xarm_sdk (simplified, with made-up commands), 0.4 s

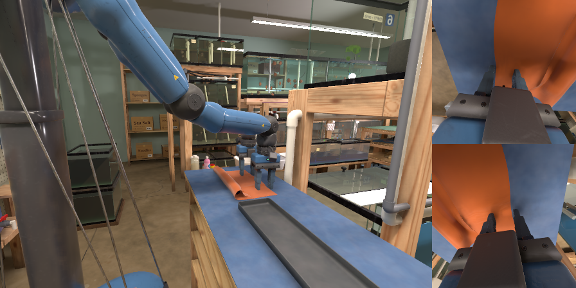R 593 -66 13, -1 0 -100, 100 -9 -1, 40. L 598 95 13, -1 0 -100, -100 9 1, 40. Base. Camera 209 -726 314, 28 94 -19, 96 -29 0
right.set_servo_cartesian([593.2, -65.9, 12.9, -179.5, -0.1, 85.0])
right.set_gripper_position(366)
left.set_servo_cartesian([598.2, 94.7, 12.9, 179.4, 0.1, -95.0])
left.set_gripper_position(366)
base.move(0.0, 0.0, 0.0)

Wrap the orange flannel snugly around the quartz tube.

right.set_servo_cartesian([595.0, -65.9, 10.6, -180.1, 0.2, 85.0])
right.set_gripper_position(4)
left.set_servo_cartesian([599.2, 95.0, 10.6, 179.8, 0.3, -95.0])
left.set_gripper_position(4)
base.move(-0.2, 0.0, 0.0)
